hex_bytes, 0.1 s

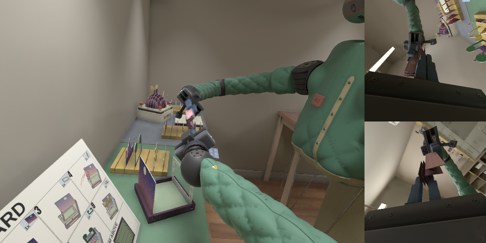R 52 203 714, 2 3 -100, 74 68 3, 14. L 56 261 641, -3 -3 100, -75 67 0, 0. Camera 519, 3 33 94, 100 -8 0

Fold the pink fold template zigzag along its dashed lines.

7F87FE7FF7F48037E0FFF8017FA80780380C827FEF
